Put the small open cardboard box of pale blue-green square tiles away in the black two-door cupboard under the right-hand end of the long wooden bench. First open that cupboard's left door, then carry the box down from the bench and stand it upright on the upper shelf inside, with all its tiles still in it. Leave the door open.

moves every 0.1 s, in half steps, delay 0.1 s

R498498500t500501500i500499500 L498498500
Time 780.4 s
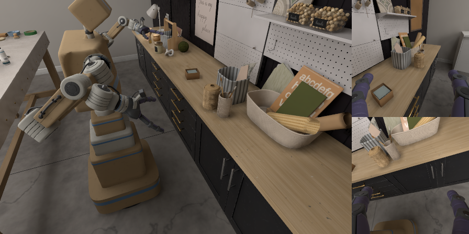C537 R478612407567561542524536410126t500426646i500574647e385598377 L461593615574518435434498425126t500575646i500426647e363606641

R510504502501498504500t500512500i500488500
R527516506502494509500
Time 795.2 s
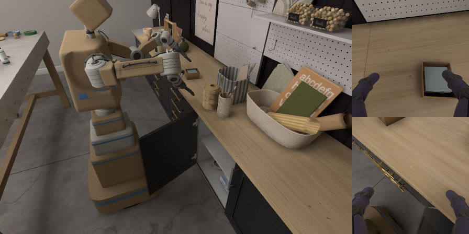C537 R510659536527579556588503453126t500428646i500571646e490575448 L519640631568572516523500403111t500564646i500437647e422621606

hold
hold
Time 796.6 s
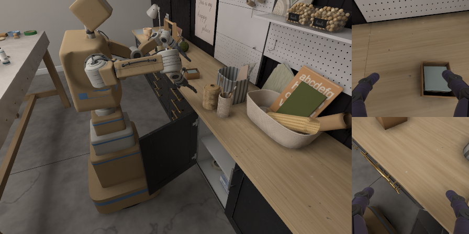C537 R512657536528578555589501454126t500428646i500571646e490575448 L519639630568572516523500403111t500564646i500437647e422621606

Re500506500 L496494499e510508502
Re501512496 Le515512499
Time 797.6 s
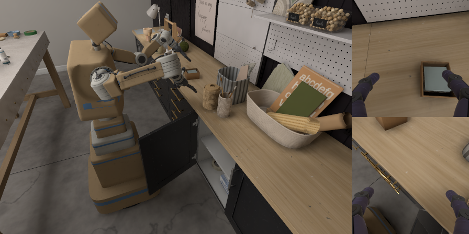C537 R512657536529578556589500454126t500428646i500571646e490580446 L519639630568571515523500403111t500564646i500437647e431630603

Re498518500 Le521514496
R498498500e498520500 Le521514496
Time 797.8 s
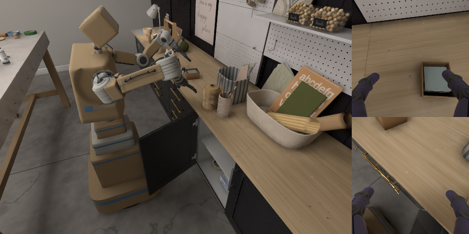C537 R512657536529578556589500454126t500428646i500571646e490581446 L519639630568571515523500403111t500564646i500437647e432631602

R498498500e498520500 Le517512497
Re500518500 L496498497e512510500
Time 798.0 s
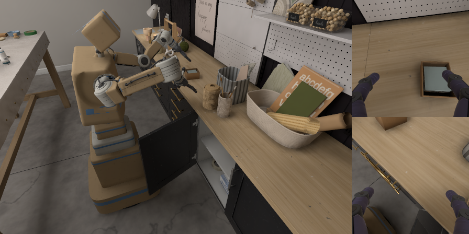C537 R512657536529578556589500454126t500428646i500571646e489583445 L519639630568571515522499403111t500564646i500437647e435633601

R498498498e500514500 Le510508502
Re500512502
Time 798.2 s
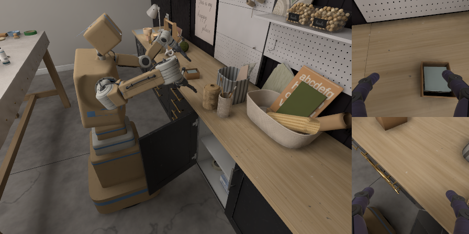C537 R512657536529578556589500454126t500428646i500571646e489585445 L519639630568571515522500403111t500564646i500437647e437634600

R498500500 L496498499
hold
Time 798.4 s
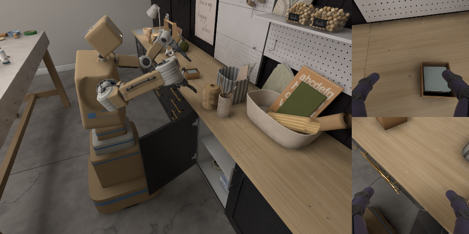C537 R512657536529578555589500454126t500428646i500571646e489585445 L519639630568571515523499403111t500564646i500437647e438634600

R498498500
hold
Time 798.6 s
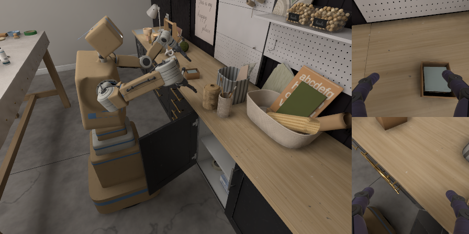C537 R512657536529578556589500454126t500428646i500571646e489585445 L519639630568571515523500403111t500564646i500437647e438634600

hold
L490508467500504508500
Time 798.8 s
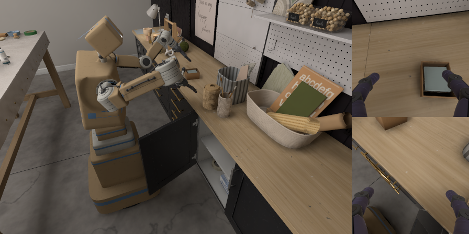C537 R512657536529578555589500454126t500428646i500571646e489586445 L519639630568572516523500403111t500564646i500437647e438634600

L482520439499508514500e517514446
L482524429497508516500e515516440
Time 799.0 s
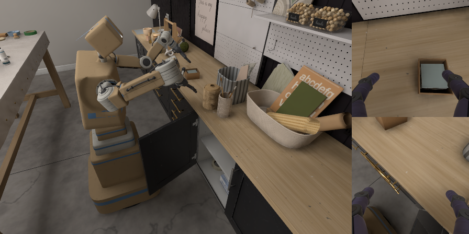C537 R512657536529578555589500454126t500428646i500571646e489586445 L517642624565575513520500402111t500564646i500437647e440636594

L484526429496508518500
L493524447499506514500
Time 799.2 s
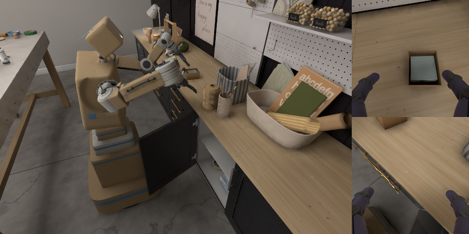C537 R512657536529578555589500454126t500428646i500571646e489586445 L516644619562578511518500402111t500564646i500437647e441637590

L501532464500504510500
L513536484499502506500
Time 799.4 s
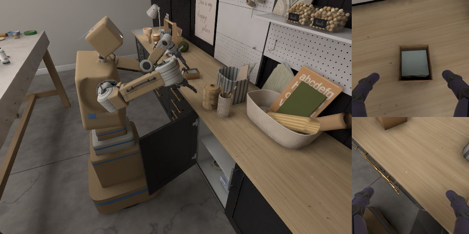C537 R512657536529578556589500454126t500428646i500571646e489586445 L516647613558581510516501401111t500564646i500437647e441638586

L521538496
L522538503
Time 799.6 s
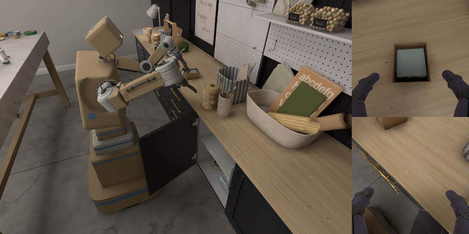C537 R512657536529578556589500454126t500428646i500571646e489586445 L518652612557582509515501401111t500564646i500437647e441639587

L524538503t500494500i500505500
L524536503i500509500
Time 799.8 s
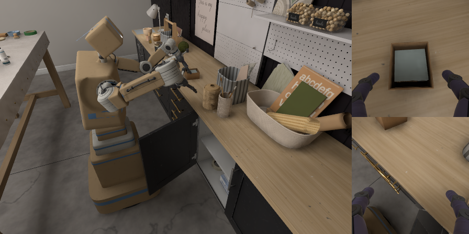C537 R512657536529578555589500454126t500428646i500571646e489586445 L521656612556582509515501401111t500564646i500437647e439640591

L523538505i500504500
L520530504t500498500i500504500
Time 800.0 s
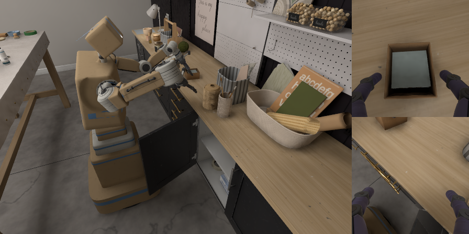C537 R512657536529578556589500454126t500428646i500571646e489586445 L525662613556582509515501401099t500559646i500443647e437641596

L513520505i500504500
Lt500498500
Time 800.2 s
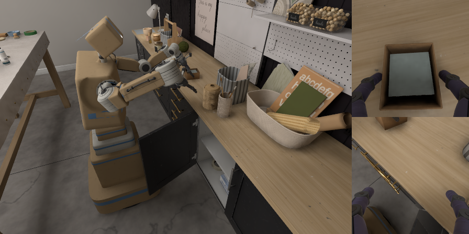C537 R512657536529578555589500454126t500428646i500571646e489586445 L526664613556582509515501401098t500558646i500444647e437641597

L498500500t500497500i500504500
Lt500496500i500504500
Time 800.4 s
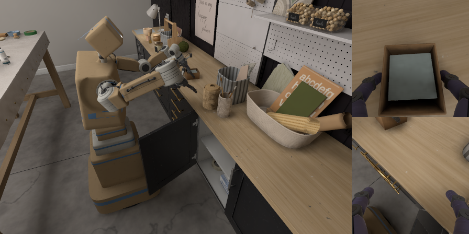C537 R512657536529578555589500454126t500428646i500571646e489586445 L527665614557582509515501401093t500556646i500447647e436641598

Lt500496500i500504500
Lt500497500i500504500
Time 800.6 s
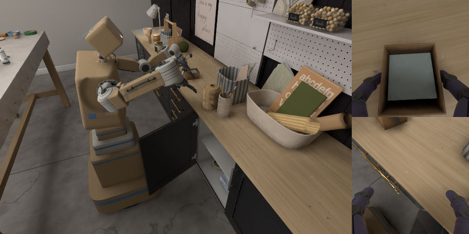C537 R512657536529578555589500454126t500428646i500571646e489586445 L527665614557582509515500401089t500554646i500449647e436641598

Lt500497500i500504500
Lt500497500i500504500
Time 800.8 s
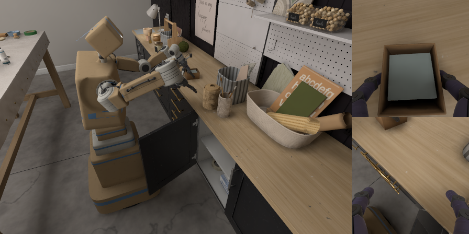C537 R512657536529578555589500454126t500428646i500571646e489586445 L527665614557582509515500401085t500552646i500451647e436642598

Lt500497500i500500499
Li500506500
Lt500491500i500516499
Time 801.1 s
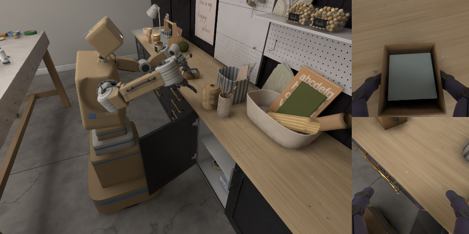C537 R512657536529578555589500454126t500428646i500571646e489586445 L527665614557582509515500401082t500551646i500452646e436642598

Lt500484500i500526498
Lt500483499i500526497
L496494497t500481498i500528496
L496488497
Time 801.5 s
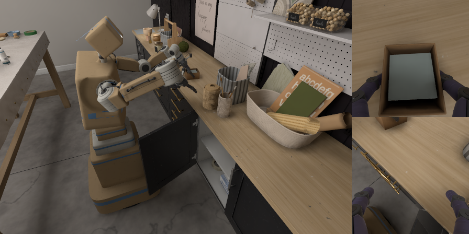C537 R512657536529578555589500454126t500428646i500571646e489586445 L527665614557582509515500401078t500549646i500454647e436642598

L497476493
L501462484500504500500
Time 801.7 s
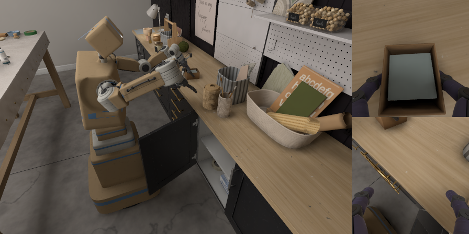C537 R512657536529578555589500454126t500428646i500571646e489586445 L527664614557582509515500401078t500548646i500454647e437641598

L506454473500510500500
L517456459500518500500e517450497
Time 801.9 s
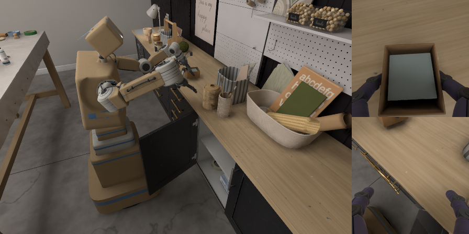C537 R512657536529578555589500454126t500428646i500571646e489586445 L527660611557582508513500401078t500548646i500454647e438639597

L526466446500522500500
L528476436500526500500
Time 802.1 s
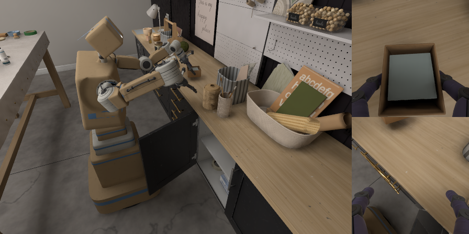C537 R512657536529578555589500454126t500428646i500571646e489586445 L530657606557582504506500400078t500548646i500454647e440635596

L523480427498530500500
L514478421498530500500
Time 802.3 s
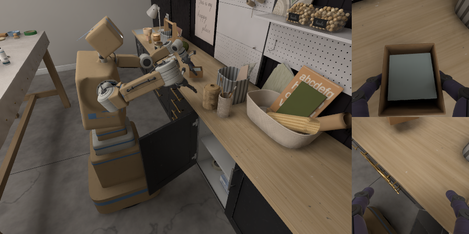C537 R512657536529578555589500454126t500428646i500571646e489586445 L533655599557582498495500400078t500548646i500454647e441630595

L506474422500528498500
L503476419500530498500
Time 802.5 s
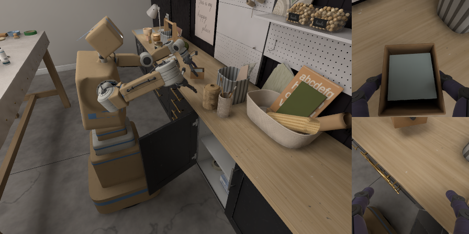C537 R512657536529578555589500454126t500428646i500571646e489586445 L535653591556582491485500401078t500548646i500454647e443626592

L499486418498530500500
L494504423498528500500
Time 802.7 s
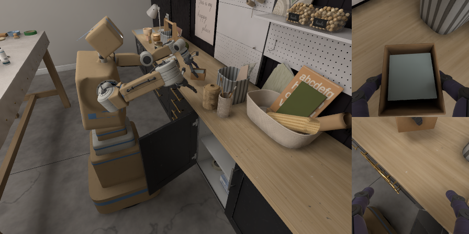C537 R512657536529578555589500454126t500428646i500571646e489586445 L536651582555582485474500404078t500548646i500454647e444623589

L492520431500524500500
L491526443500520500500
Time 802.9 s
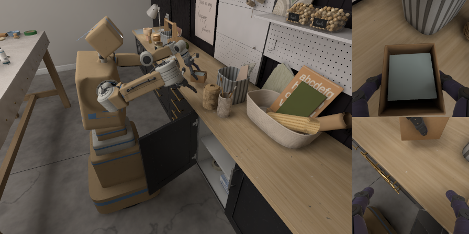C537 R512657536529578555589500454126t500428646i500571646e489586445 L536654571553582479462500407078t500548646i500454647e445623585

L491522463498514500500e501502494
L492512480498508500500
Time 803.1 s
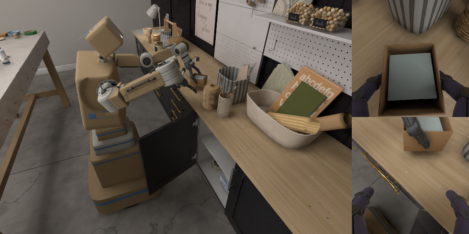C537 R512657536529578556589500454126t500428646i500571646e489586445 L535656568551582476458500409078t500548646i500454647e445624584

hold
hold
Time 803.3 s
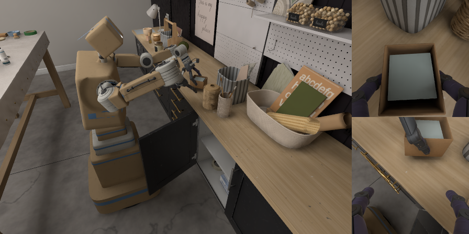C537 R512657536529578556589500454126t500428646i500571646e489586445 L535658566551582475456500410078t500548646i500454647e445624584

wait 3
L493494503
hold
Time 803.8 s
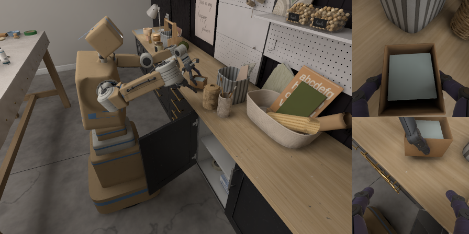C537 R512657536529578556589500454126t500428646i500571646e489586445 L535658566551582475456500410078t500548646i500454647e445624584

hold
hold
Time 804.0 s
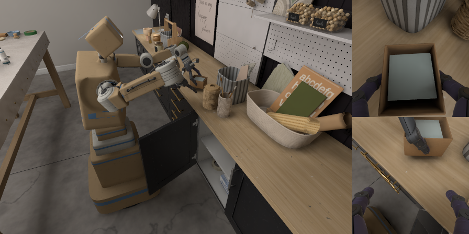C537 R512657536529578556589500454126t500428646i500571646e489586445 L535658567551582475456500410078t500548646i500454647e445624584

L492512498500500498500
L492526498
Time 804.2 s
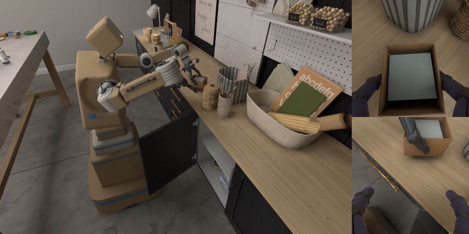C537 R512657536529578556589500454126t500428646i500571646e489586445 L535658567551582475456500410078t500548646i500454647e445624584

L492528498
L494520499
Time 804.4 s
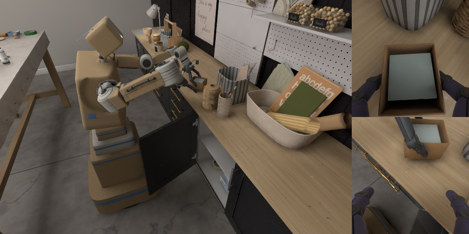C537 R512657536529578556589500454126t500428646i500571646e489586445 L535661566552582475456500410078t500548646i500454647e444628584

L494512501
L494508501
